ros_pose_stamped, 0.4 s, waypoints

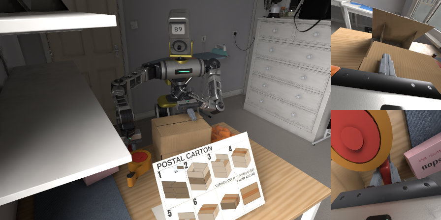R 560 -394 852, 0 0 -100, 11 -99 0, 22. L 489 -54 969, 94 9 -32, 11 -99 4, 0. Base. Camera 1409 -388 1495, -88 18 -44, 21 98 -2
right_pose: {position: {x: 0.5601, y: -0.3936, z: 0.8516}, orientation: {x: -0.998, y: -0.055, z: 0.002, w: 0.001}}
right_gripper: {position: 0.0218}
left_pose: {position: {x: 0.4890, y: -0.0535, z: 0.9689}, orientation: {x: -0.810, y: -0.056, z: -0.584, w: 0.017}}
left_gripper: {position: 0.0000}
base: {forward: 0.0000, left: 0.0000, turn_left: 0.000}

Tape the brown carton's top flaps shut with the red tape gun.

right_pose: {position: {x: 0.5598, y: -0.3958, z: 0.8917}, orientation: {x: -0.988, y: -0.123, z: -0.080, w: -0.043}}
right_gripper: {position: 0.0001}
left_pose: {position: {x: 0.4889, y: -0.0534, z: 0.9663}, orientation: {x: -0.813, y: -0.053, z: -0.580, w: 0.015}}
